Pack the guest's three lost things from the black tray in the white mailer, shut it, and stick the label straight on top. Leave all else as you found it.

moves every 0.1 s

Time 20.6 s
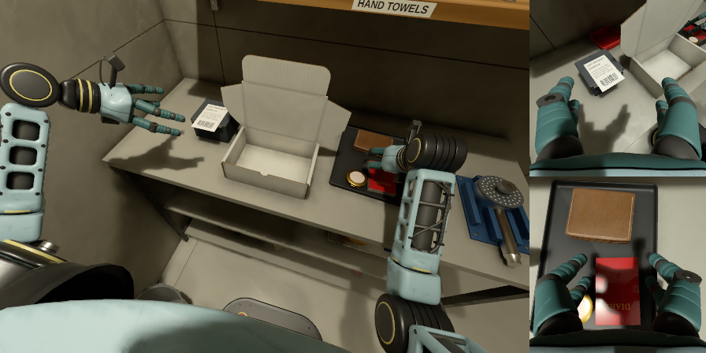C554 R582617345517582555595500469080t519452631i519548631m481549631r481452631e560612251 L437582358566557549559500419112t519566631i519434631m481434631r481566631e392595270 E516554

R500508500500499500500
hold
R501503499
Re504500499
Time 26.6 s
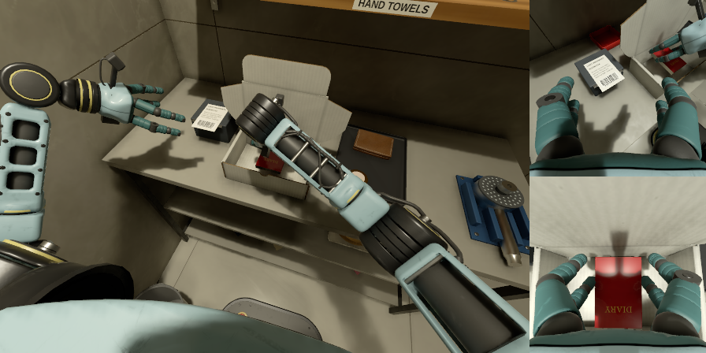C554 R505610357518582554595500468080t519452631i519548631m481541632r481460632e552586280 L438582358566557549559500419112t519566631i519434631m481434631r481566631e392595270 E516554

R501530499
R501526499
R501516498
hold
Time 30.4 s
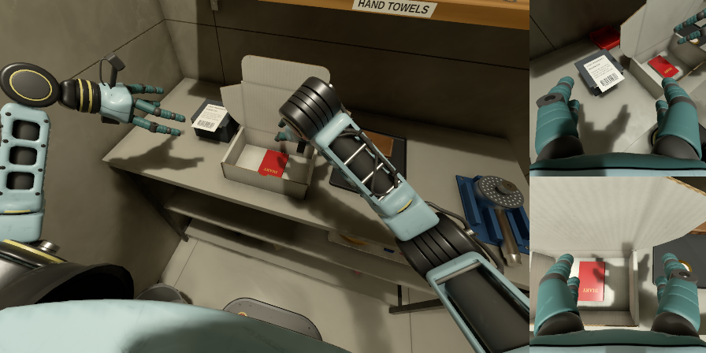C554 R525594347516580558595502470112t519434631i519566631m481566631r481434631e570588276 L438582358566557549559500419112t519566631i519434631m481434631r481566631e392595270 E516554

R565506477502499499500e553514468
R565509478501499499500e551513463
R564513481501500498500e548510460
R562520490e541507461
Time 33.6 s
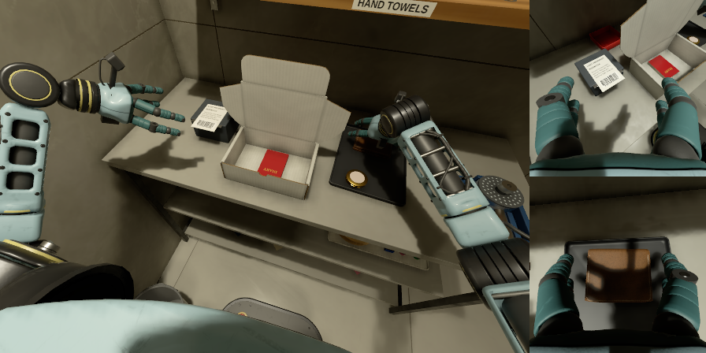C554 R583615373527577558591500459112t519434631i519566631m481574627r481425627e588588268 L437582358566557549559500419112t519566631i519434631m481434631r481566631e392595270 E516554

R506517509501501500500
R504512504
hold
hold
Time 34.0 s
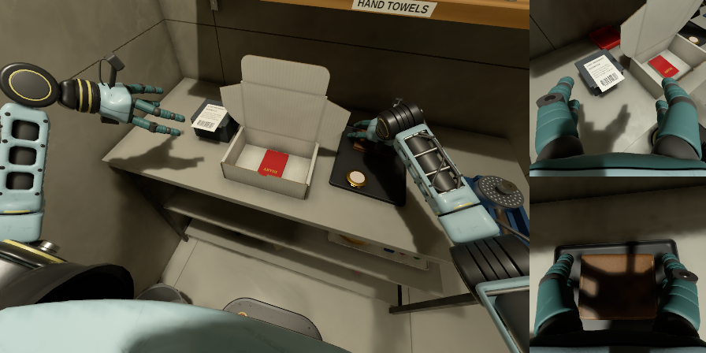C554 R585620375527577558591500458112t519434631i519566631m481574627r481425627e586588269 L437582358566557549559500419112t519566631i519434631m481434631r481566631e392595270 E516554

hold
hold
Rm500493503r500507503
Rr500506502
hold
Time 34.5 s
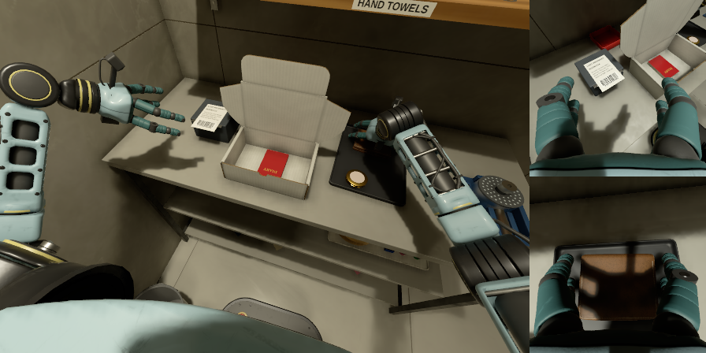C554 R585620375527577558591500458112t519434631i519566631m481570629r481429629e586588269 L437582358566557549559500419112t519566631i519434631m481434631r481566631e392595270 E516554

Rm500495501r500505501
Rm500496501r500505501
Rm500496501r500506501
Rm500495501r500506501
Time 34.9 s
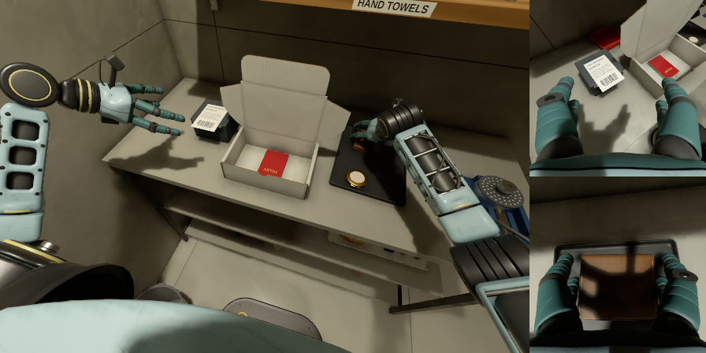C554 R585620375527577558591500458112t519434631i519566631m481565630r481436630e586588269 L437582358566557549559500419112t519566631i519434631m481434631r481566631e392595270 E516554

Rm500495501r500507502
Rm500495501r500509502
Rr500511503
Rr500511503
Rm500495501r500509502
Rm500493502
hold
R500493498
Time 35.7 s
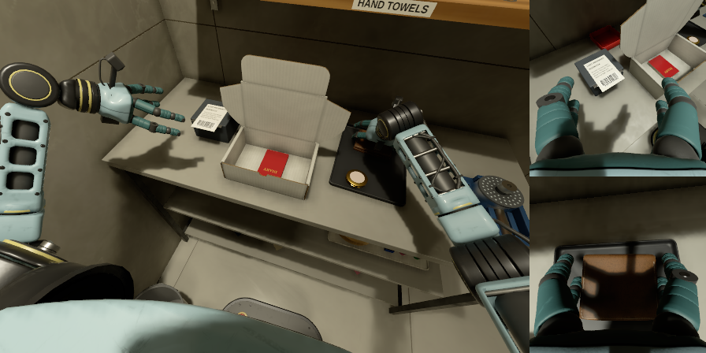C554 R585620375527577558591500458112t519434631i519566631m481565630r481440631e586588269 L437582358566557549559500419112t519566631i519434631m481434631r481566631e392595270 E516554

R499486497
R496479492500499500500e508495498
R492477484
R485481469500497500500
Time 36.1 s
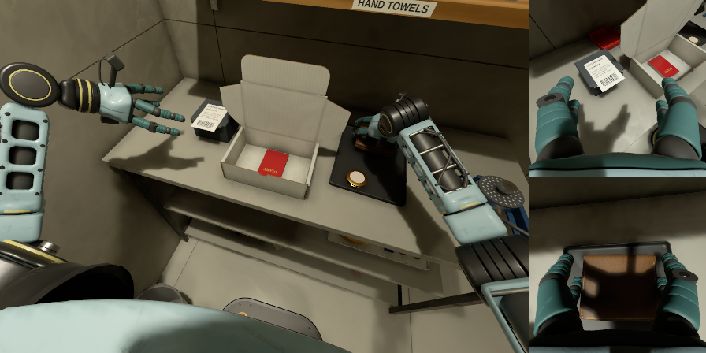C554 R584614373527576559591500459112t519434631i519566631m481565630r481441631e588587268 L437582358566557549559500419112t519566631i519434631m481434631r481566631e392595270 E516554

R478487457500496500500
R474492448499495500500
R473494447499495500500e516513472
R477494454498495500500
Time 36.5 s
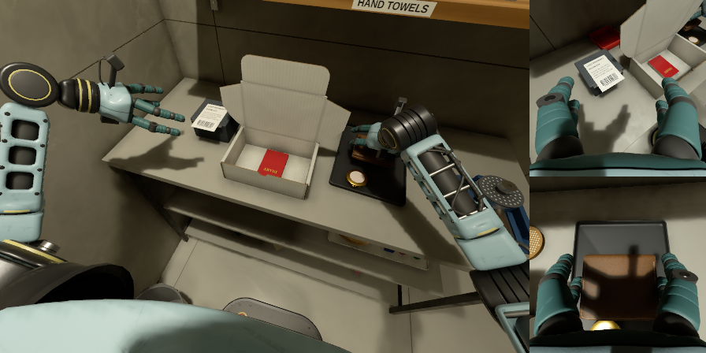C554 R575610358524576560593500463112t519434631i519566631m481565630r481441631e594592259 L437582358566557549559500419112t519566631i519434631m481434631r481566631e392595270 E516554

R483495466
R490497480499498501500
R496498490
hold
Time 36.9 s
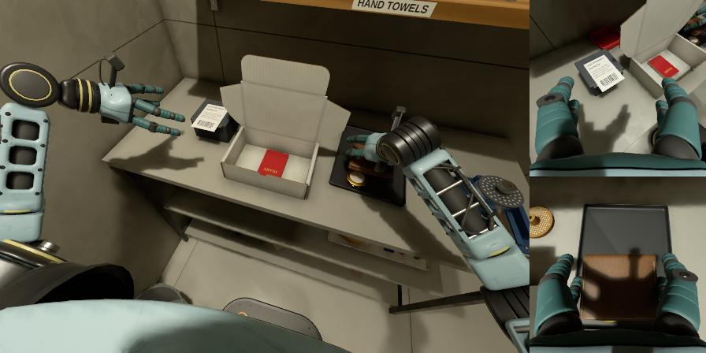C554 R571609349522577560594500466112t519434631i519566631m481565630r481441631e596594255 L437582358566557549559500419112t519566631i519434631m481434631r481566631e392595270 E516554

hold
hold
R495496492499499500500
R488491484499498499500
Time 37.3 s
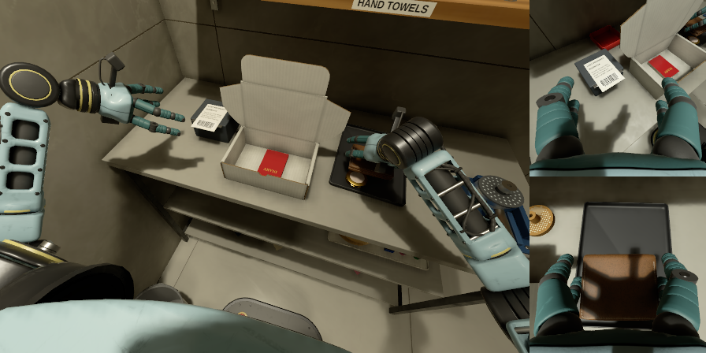C554 R570608348521577560594500467112t519434631i519566631m481565630r481441631e596594255 L437582358566557549559500419112t519566631i519434631m481434631r481566631e392595270 E516554

R476483474499497500500
R466476470499497500500
R456472475500497501500e487498516
R448472484e477496527
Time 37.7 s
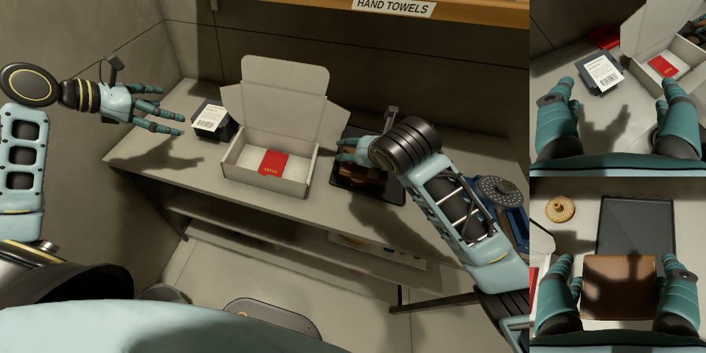C554 R558601339519577560596500470112t519434631i519566631m481565630r481441631e595594257 L437582358566557549559500419112t519566631i519434631m481434631r481566631e392595270 E516554

R442477496e467494535
R439482505500499500500e459493538
R437488511e455491536
R437492515e452490532
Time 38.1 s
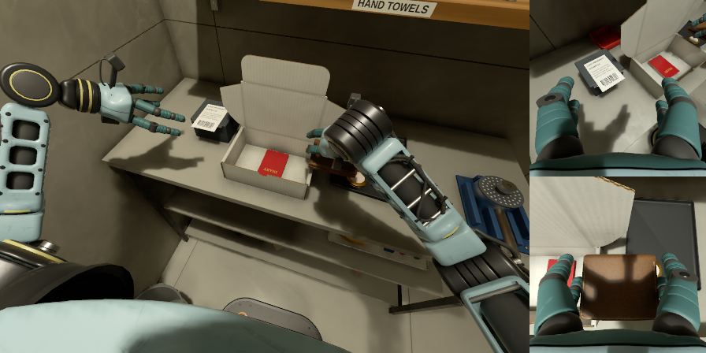C554 R537595341519578560596499471112t519434631i519566631m481565630r481441631e582592268 L437582358566557549559500419112t519566631i519434631m481434631r481566631e392595270 E516554

R438497516501500501500e451489528
R439501517501501501500e450489523
R441505517501501500500e452488519
R445508516
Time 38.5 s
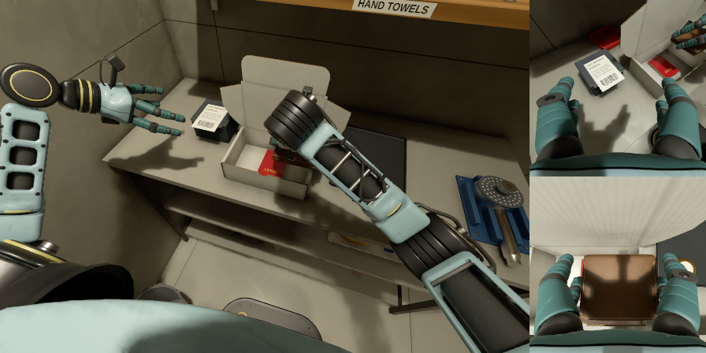C554 R516596348520577560595499470112t519434631i519566631m481565630r481441631e565588277 L437582358566557549559500419112t519566631i519434631m481434631r481566631e392595270 E516554

R455509512501500500500
R468508508
R482505504501500501500
hold
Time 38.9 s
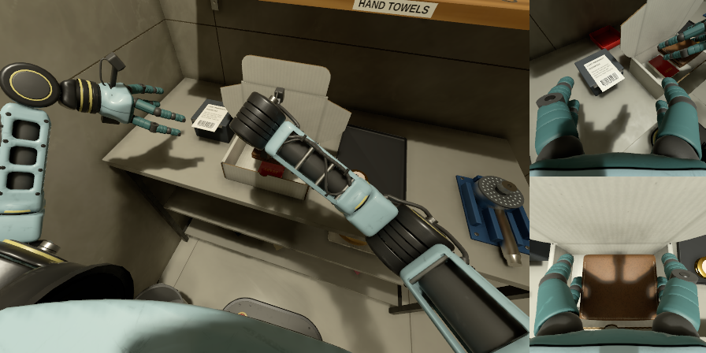C554 R505599351520577561595499469112t519434631i519566631m481565630r481441631e554586280 L438582358566557549559500419112t519566631i519434631m481434631r481566631e392595270 E516554

hold
hold
hold
R498510500
R496521501
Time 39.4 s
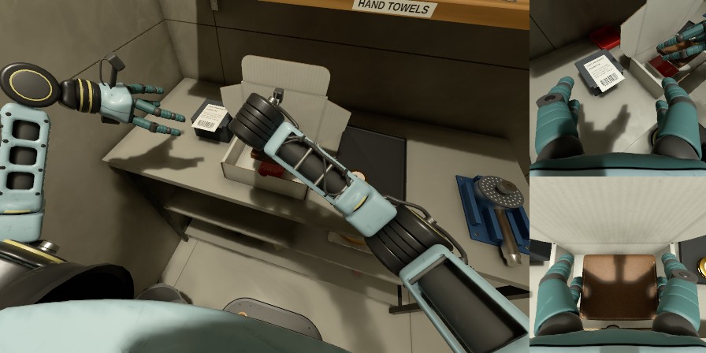C554 R505599351520577561595499469112t519434631i519566631m481565630r481441631e554586279 L438582358566557549559500419112t519566631i519434631m481434631r481566631e392595270 E516554

R495534501
R495540501501500501500e500513492
R497538499e502512492
R499530499
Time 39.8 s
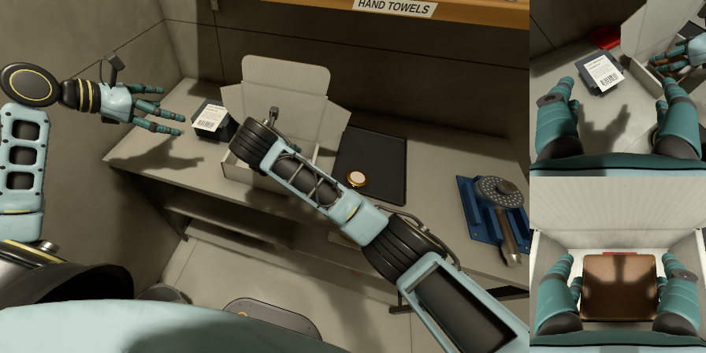C554 R503612352520577561595500469112t519434631i519566631m481565630r481441631e553590277 L438582358566557549559500419112t519566631i519434631m481434631r481566631e392595270 E516554

R500517499
hold
hold
hold
Rm500506498r500498501
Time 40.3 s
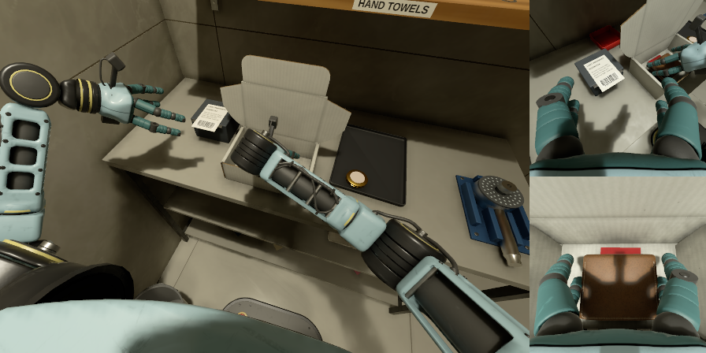C554 R503617352519577561595500469112t519434631i519566631m481565630r481441631e554592276 L438582358566557549559500419112t519566631i519434631m481434631r481566631e392595270 E516554

Rm500513494r500493499
Rm500514493r500492498
Rm500512494r500489496
Rm500502499r500492497
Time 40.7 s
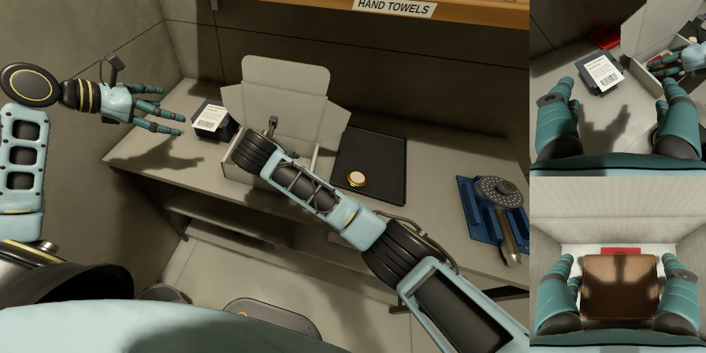C554 R503617352519577561595500469112t519434631i519566631m481578624r481433630e554592276 L438582358566557549559500419112t519566631i519434631m481434631r481566631e392595270 E516554

Rm500497502
Rm500496504r500496499
Rm500497503
hold
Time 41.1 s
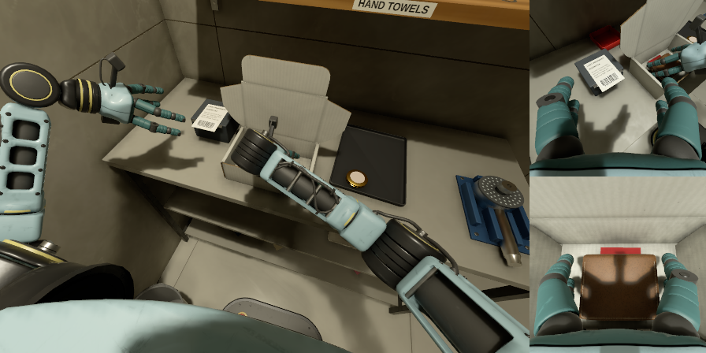C554 R503617352519577561595500469112t519434631i519566631m481576626r481426628e554592276 L438582358566557549559500419112t519566631i519434631m481434631r481566631e392595270 E516554

hold
R500491497t500512500i500488500m500479504r500520503
R500482496
R499469494t500511500i500489500m500482503
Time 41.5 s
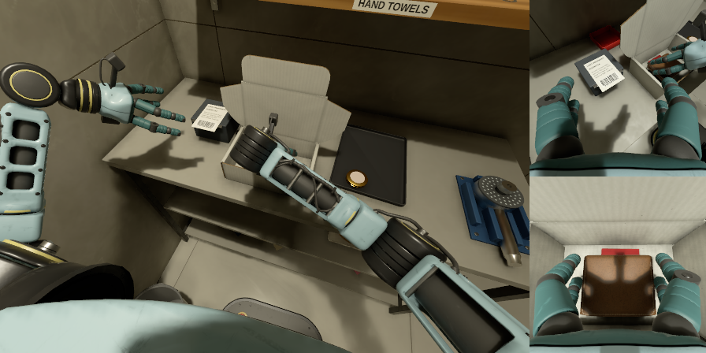C554 R503613351519577561595500469096t519444631i519557632m481561630r481439630e554591276 L438582358566557549559500419112t519566631i519434631m481434631r481566631e392595270 E516554

R499461493t500511500i500490499m500500501r500506501
R499457493t500511499i500490499r500501501e497484510
R502458493t500510500i500489500
R513468492501500499500t500502501i500494501m500485503r500514503
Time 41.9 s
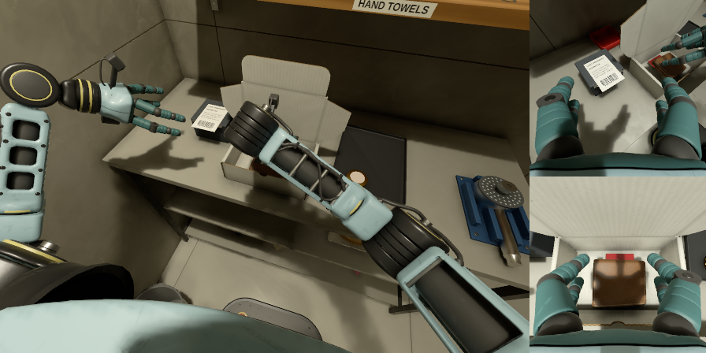C554 R502599349519577561595501470073t519456631i519545631m481562631r481440631e553587279 L438582358566557549559500419112t519566631i519434631m481434631r481566631e392595270 E516554

R526480491t500513500i500477499m500465501r500534500
R543491490502500499500t500523497i500464494m500451496r500548495
R555496489502500499500t500500499i500501499m500500498r500502498e545512488
R562498487502500499500m500508498r500490499e551512484
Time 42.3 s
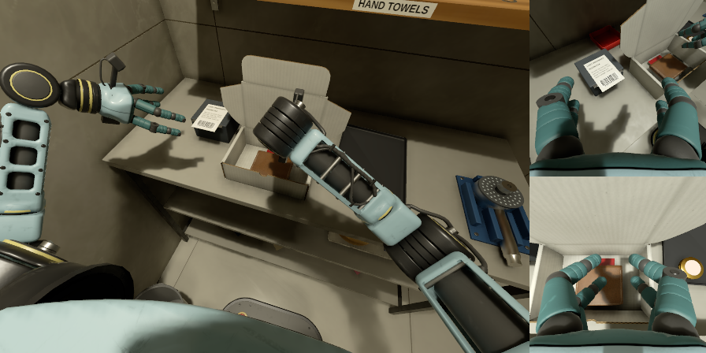C554 R517596346519575563595500470043t519467631i519527630m481532632r481471631e563589277 L438582358566557549559500419112t519566631i519434631m481434631r481566631e392595270 E516554

R565498486503501499500t500488501i500519502m500514500r500484501e553510480
R566500486t500495500i500511500m500505499r500492500e552510475
R565503486502501499500t500498500e550509470
R562510487502501499500e547509465
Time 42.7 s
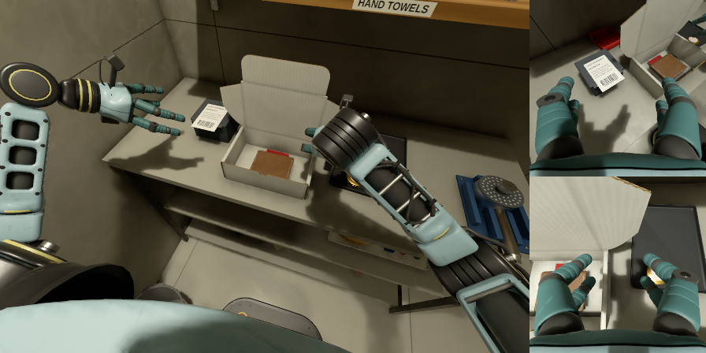C554 R539596342520573565595501470068t519458631i519542631m481542631r481458631e581592269 L437582358566557549559500419112t519566631i519434631m481434631r481566631e392595270 E516554

R556517488502501499500e543508462
R545519490502501499500e534506466
R532517492
R518511495
